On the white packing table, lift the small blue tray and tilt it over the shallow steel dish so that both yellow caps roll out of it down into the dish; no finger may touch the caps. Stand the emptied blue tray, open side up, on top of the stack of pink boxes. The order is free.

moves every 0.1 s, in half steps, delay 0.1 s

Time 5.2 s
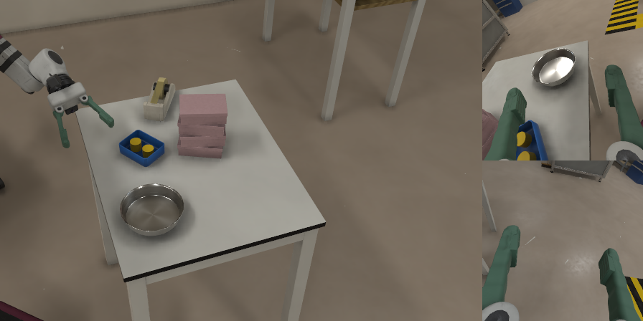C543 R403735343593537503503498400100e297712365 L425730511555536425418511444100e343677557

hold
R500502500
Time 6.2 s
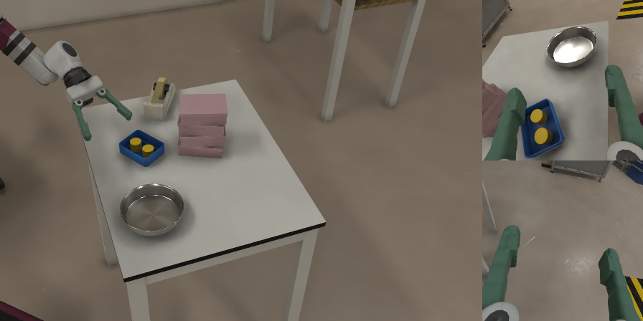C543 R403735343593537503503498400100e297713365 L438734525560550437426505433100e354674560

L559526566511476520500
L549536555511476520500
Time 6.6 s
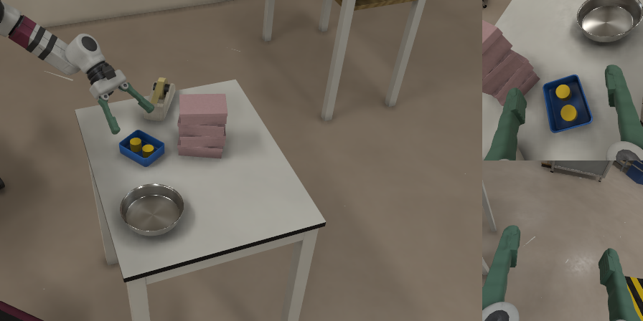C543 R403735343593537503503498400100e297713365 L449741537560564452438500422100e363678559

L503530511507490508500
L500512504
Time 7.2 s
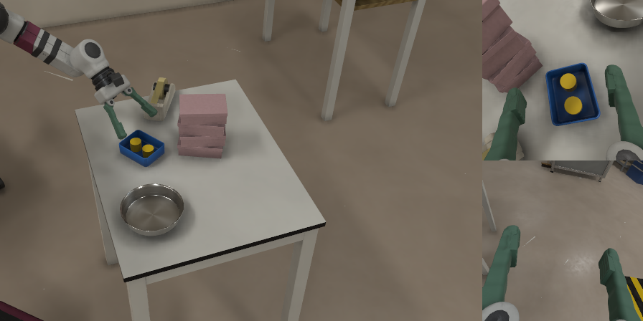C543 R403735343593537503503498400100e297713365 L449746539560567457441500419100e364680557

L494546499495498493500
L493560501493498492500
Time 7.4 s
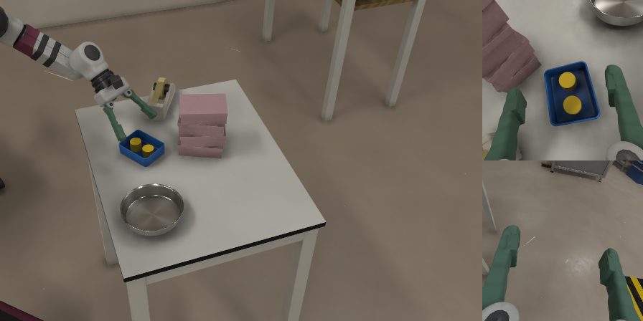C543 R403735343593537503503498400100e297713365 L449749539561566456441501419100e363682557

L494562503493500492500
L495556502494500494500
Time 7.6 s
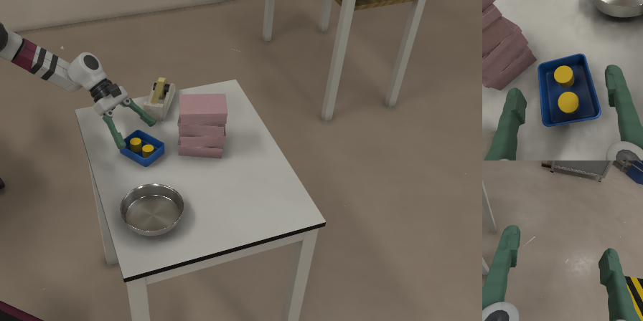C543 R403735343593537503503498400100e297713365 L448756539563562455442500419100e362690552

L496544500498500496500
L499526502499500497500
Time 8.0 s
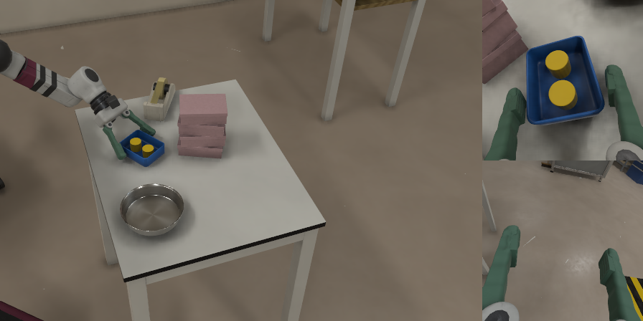C543 R403735343593537503503498400100e297713365 L448764539565559453441500419100e365699545

hold
L499500502500500500460
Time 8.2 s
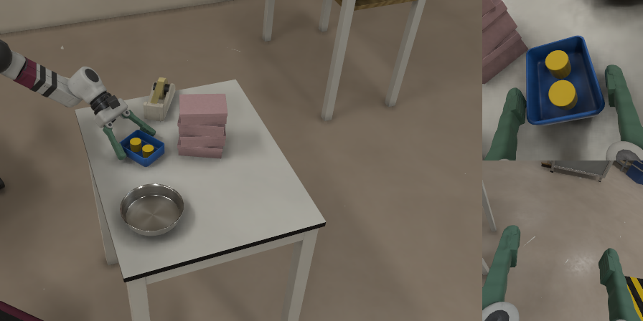C543 R403735343593537503503498400100e297713365 L448764539565559453442500419100e365699545

L500500500500500500460
L500500500500500500460
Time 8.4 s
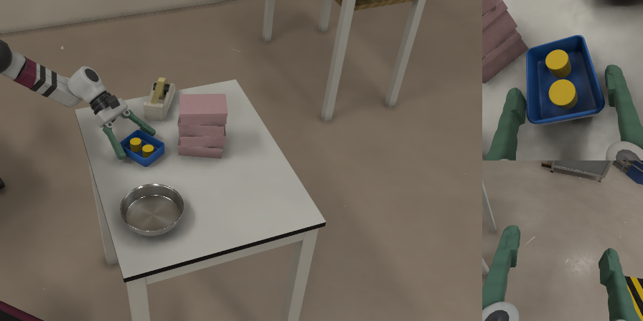C543 R403735343593537503503498400100e297713365 L448764539565559453441500419100e365699545

hold
hold
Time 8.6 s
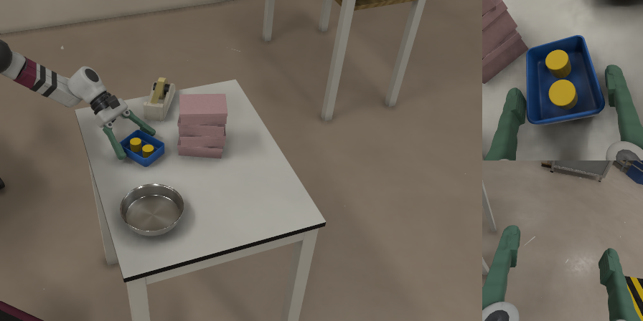C543 R403735343593537503503498400100e297713365 L448764539565559453441500419099e365699545

L498500499500500500460
L500500500500500500490
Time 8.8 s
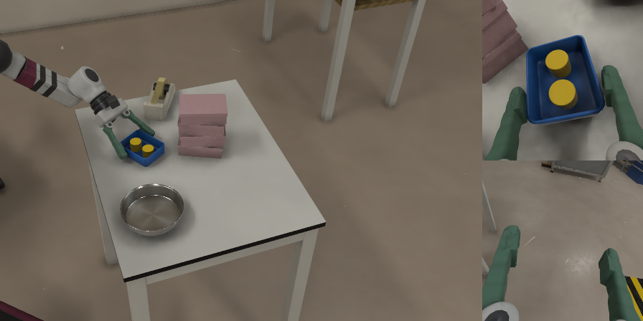C543 R403735343593537503503498400100e297713365 L448764539565559453441500419092e365699545

L500500500500500500490
L500500500500500500490
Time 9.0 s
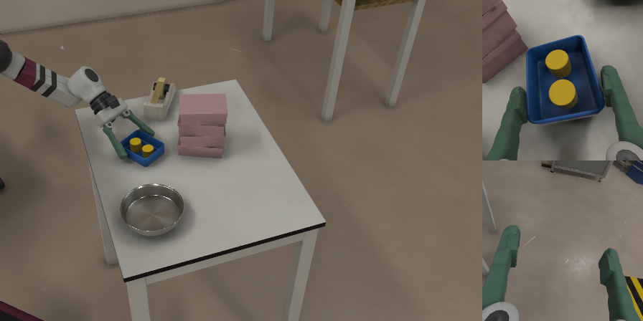C543 R403735343593537503503498400100e297713365 L447764539565559453441500419091e365699545

hold
L500494500
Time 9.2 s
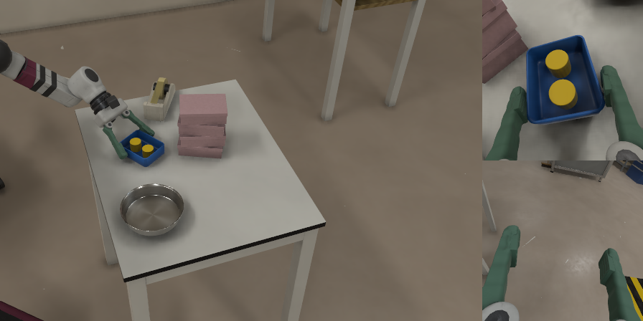C543 R403735343593537503503498400100e297713365 L447764539565559453441500419090e365699545

L500476500
L499454497498498503500
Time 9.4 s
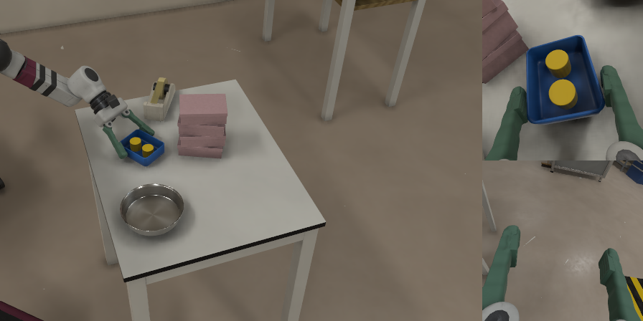C543 R403735343593537503503498400100e297713365 L448761539565559453441500419090e364697547

L498436496492494509500
L496430491488490514500
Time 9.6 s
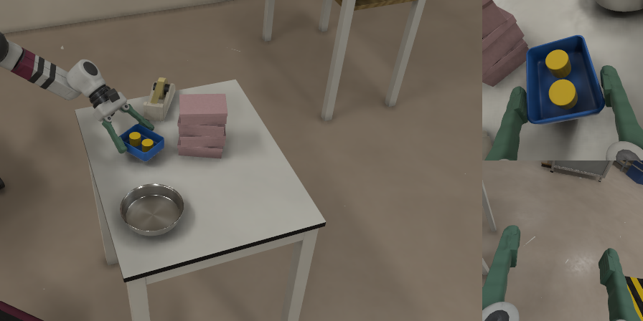C543 R403735343593537503503498400100e297713365 L447757539565560453443498418090e362695549

L495440481486488517500
L496458475486488517500
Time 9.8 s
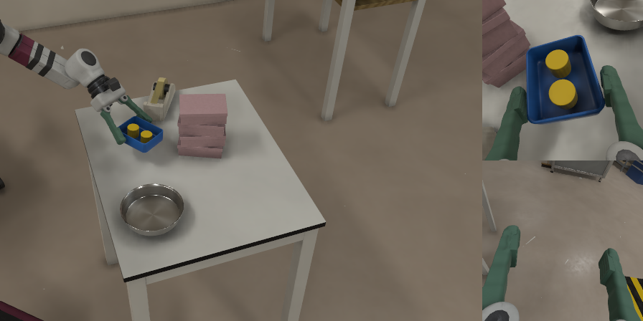C543 R403735343593537503503498400100e297713365 L447749538563562453447490416090e361687554

L499472474488490514500
L498482478490494510500
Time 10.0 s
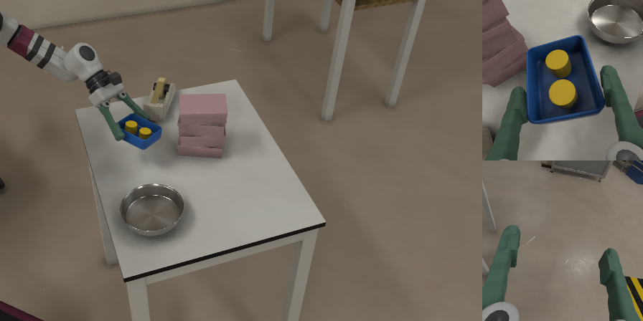C543 R403735343593537503503498400100e297713365 L446744534561564453453481414090e360680558

hold
L499498497
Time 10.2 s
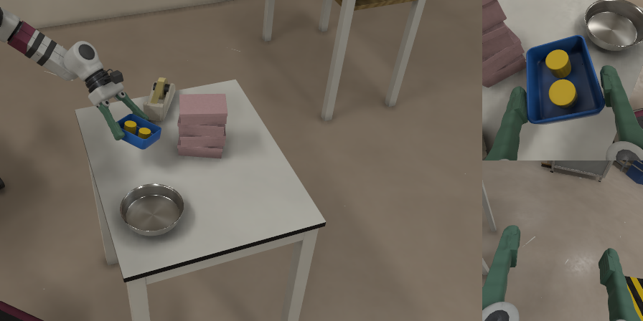C543 R403735343593537503503498400100e297713365 L446743533559564452454478414090e361679558

hold
hold
L502492480493494508500
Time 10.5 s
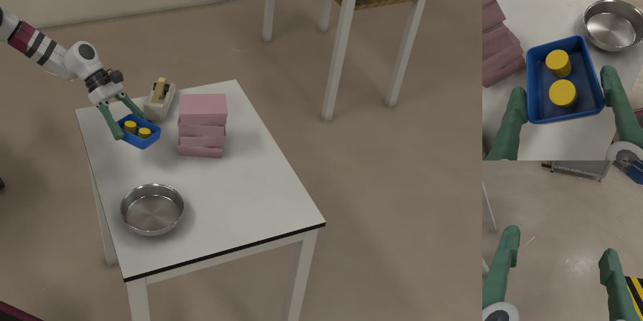C543 R403735343593537503503498400100e297713365 L446743533559564452454478414090e360679558

L502486460487488515500
L503484442484486521500
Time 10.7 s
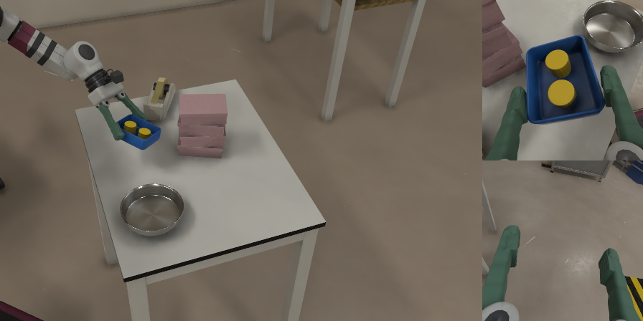C543 R403735343593537503503498400100e297713365 L446743531559565451456475414090e361679558

L502484428482486524500
L504484420480484528500
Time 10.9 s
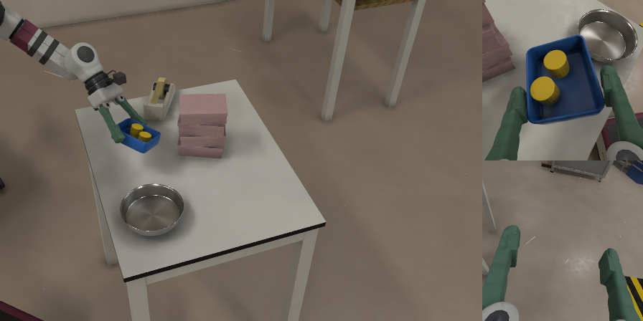C543 R403735343593537503503498400100e297713365 L447741525557566451463467413090e362678559

L505484413480484528500
L507486410480484528500
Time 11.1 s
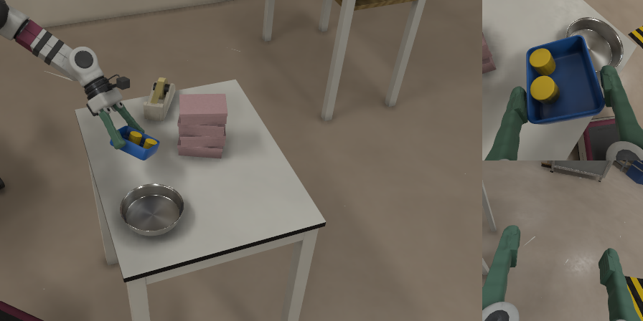C543 R403735343593537503503498400100e297713365 L447739516553568449473457414090e365678559

L507486410478484527500
L507486410478484527500
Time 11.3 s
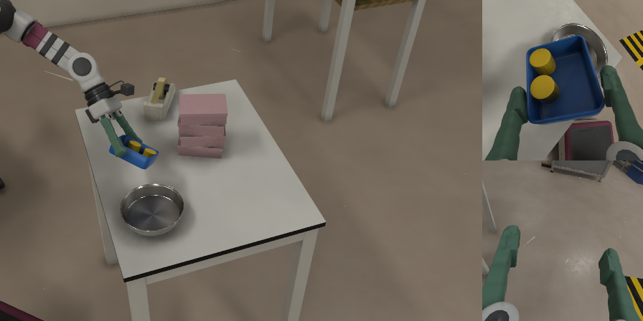C543 R403735343593537503503498400100e297713365 L448738506550569448483448416090e370679558

L509488411480484528500
L511488416480484528500
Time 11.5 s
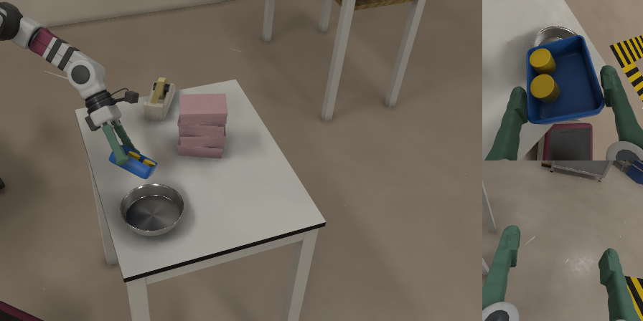C543 R403735343593537502503498400100e297713365 L449736494546569444496439421090e376685553

L510488421480484528500
L509492427481484526500
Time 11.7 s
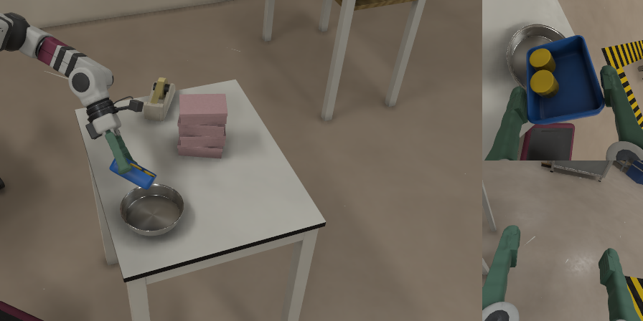C543 R403735343593537502503498400100e297713365 L450735487543570442505434425090e378688551

L510494439481484526500
L508496449479484525500
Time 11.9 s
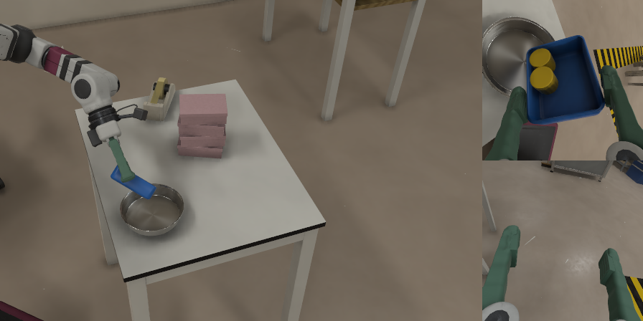C543 R403735343593537502503498400100e297713365 L451735478540569440517430430090e382693547

L508500461479484525500
L509502475481484526500
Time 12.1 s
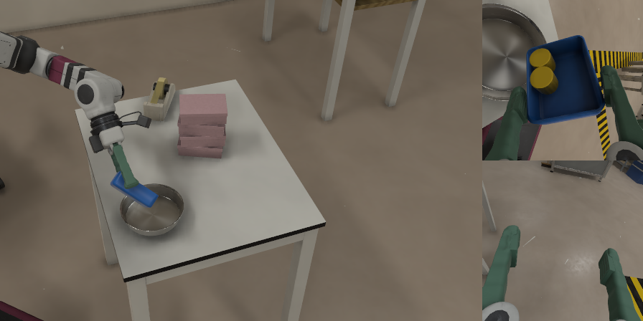C543 R403735343593537503503498400100e297713365 L452734472537568437528427437090e384697542

L507504488481484526500
L507506495481482526500
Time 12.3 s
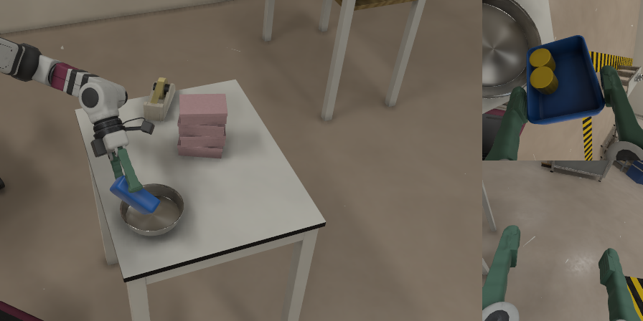C543 R403735343593537503503498400100e297713365 L454734469533567433542426447090e386700539

L508508498479482525500
L509508500479484525500
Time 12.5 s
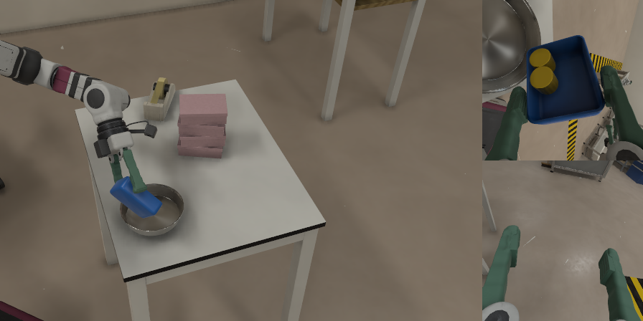C543 R403735343593537503503498400100e297713365 L454735469531565430553427456090e386702537

L509508500482484524500
L509506500482482524500
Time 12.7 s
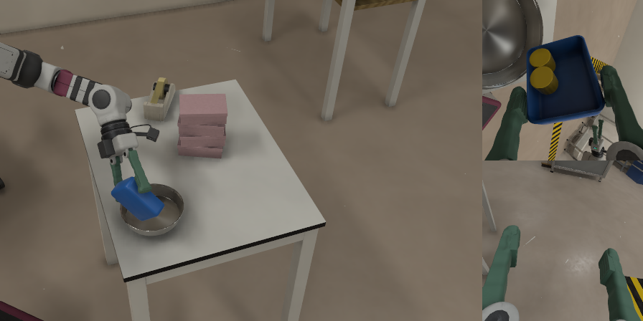C543 R403735343593537503503498400100e297713365 L455736469530562428560429463090e386702536

L511506501481482526500
L510504503481482526500
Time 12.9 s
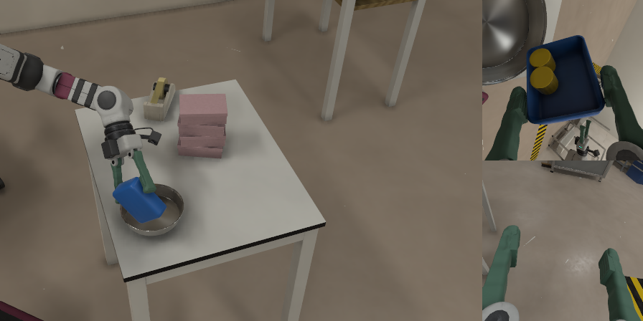C543 R403735343593537503503498400100e297713365 L456737469529560425569433472090e387703535

L510502503482484524500
L510500503481484521500
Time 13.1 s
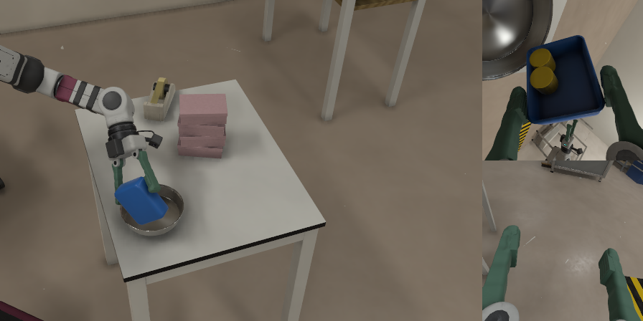C543 R403735343593537503503498400100e297713365 L458737469527556422579440485090e387704534

L510500503484484521500
L510500503485486519500
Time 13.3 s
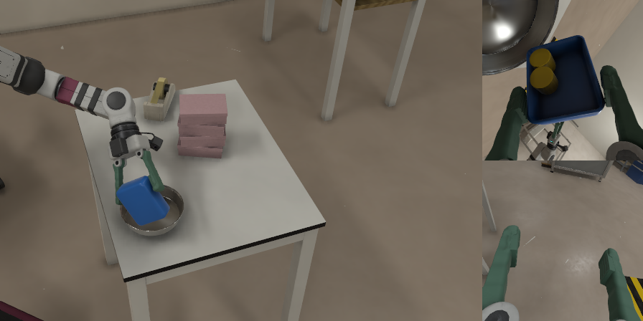C543 R403735343593537503503498400100e297713365 L459738469528553420584447494090e388705533

L508500502486488517500
L507502504488490516500
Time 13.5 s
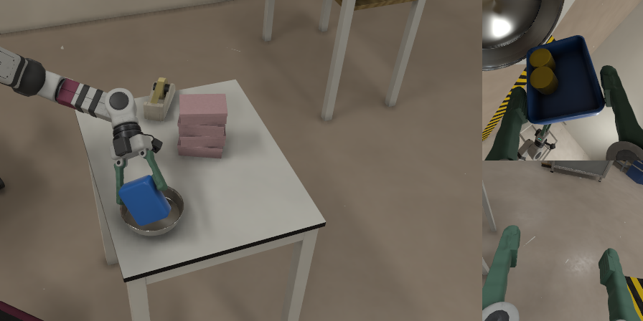C543 R403735343593537503503498400100e297713365 L460738470528550418588453501090e388705532

L507502504489490515500
L505502503488490514500
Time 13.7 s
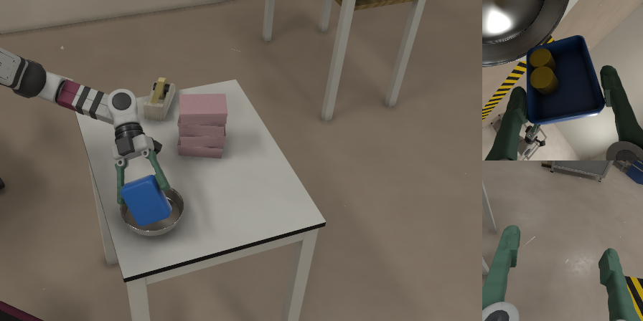C543 R403735343593537503503498400100e297713365 L460738470528549417590457505090e388705532

L507504504488490514500
L507504504489490515500
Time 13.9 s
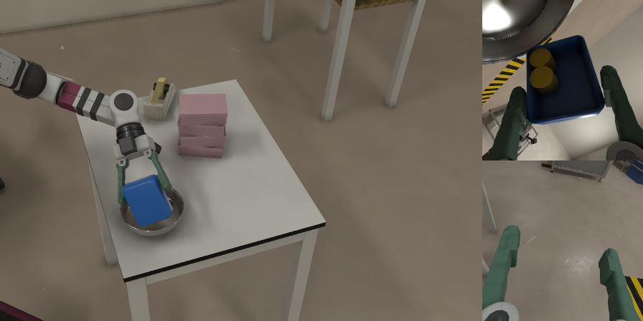C543 R403735343593537503503498400100e297713365 L461738470528547416592463510090e388706531

L507502504488490516500
L507504504488490516500
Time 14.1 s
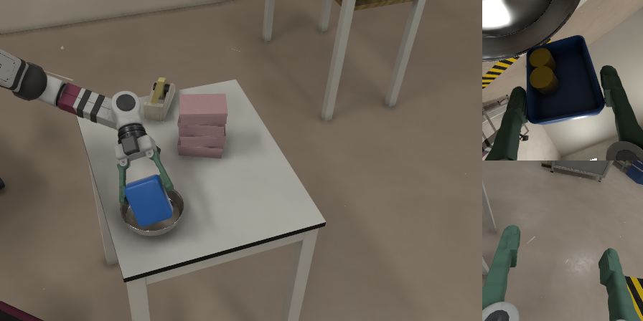C543 R403735343593537503503498400100e297713365 L462739471529545415594469515090e388706530

L506504506489490515500
L506504506489490515500
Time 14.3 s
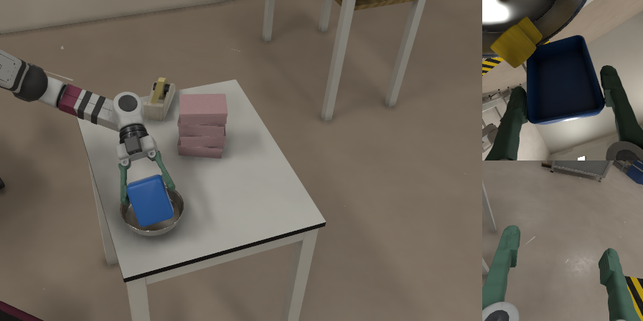C543 R403735343593537503503498400100e297713365 L463739471529543414595476520090e389707529

L506506506488490514500
L507506504488490514500
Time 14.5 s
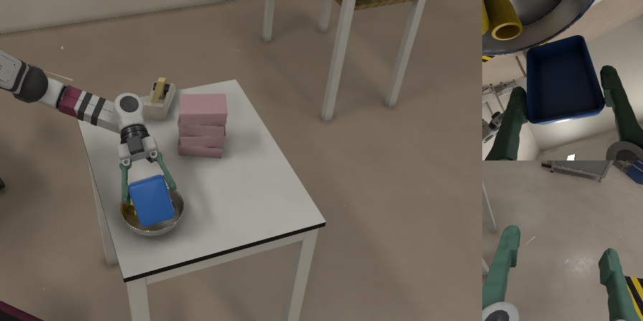C543 R403735343593537503503498400100e297713365 L464740472530540414595484526090e389707528

L507506504489490515500
L506506506489490515500
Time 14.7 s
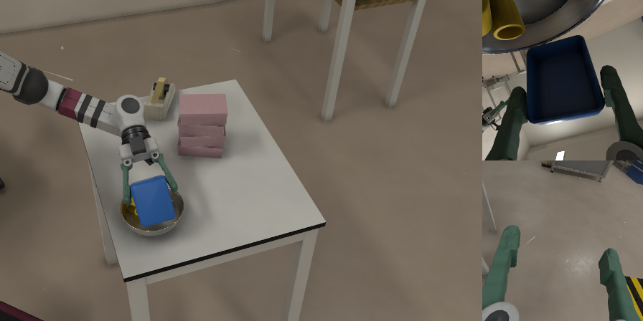C543 R403735343593537503503498400100e297713365 L464740473531538413595488529090e389707528

L504506505490490513500
L503502502493494508500
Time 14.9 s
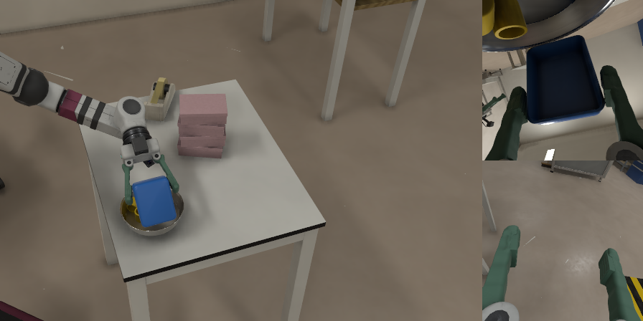C543 R403735343593537503503498400100e297713365 L465741473532536413594495533090e389708527

hold
L500500500
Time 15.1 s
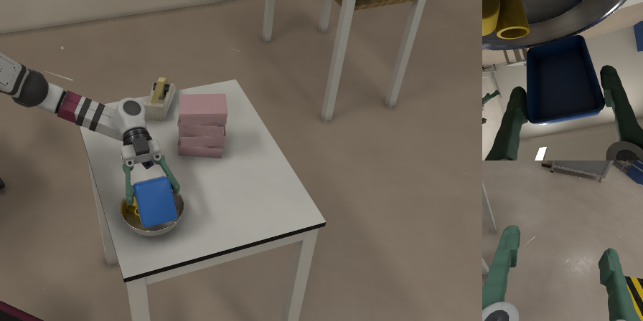C543 R403735343593537503503498400100e297713365 L465741473533535413593500536090e389708527

hold
L500498500
L498484499509504496500
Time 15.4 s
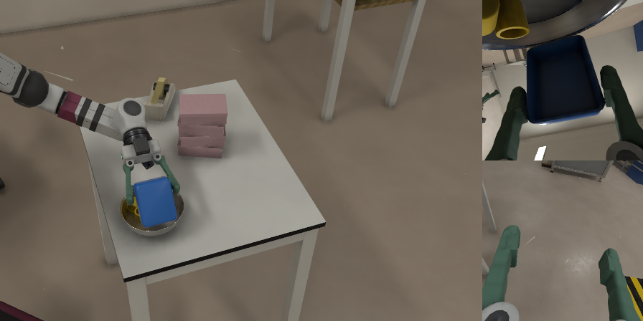C543 R403735343593537503503498400100e297713365 L465741473533535412593500536090e389708527

L498466499518508492500
L500456500525512489500
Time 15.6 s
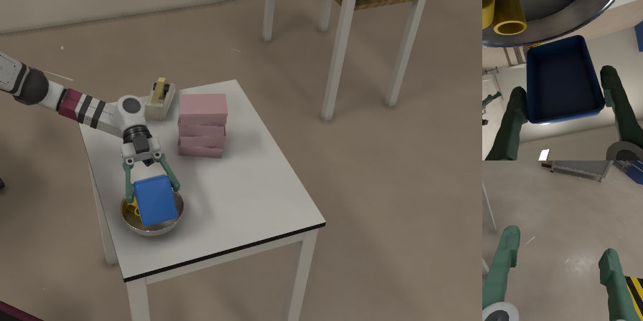C543 R403735343593537503503498400100e297713365 L465739473533539414594496534090e389707528

L501452503528514486500
L502450505528514486500
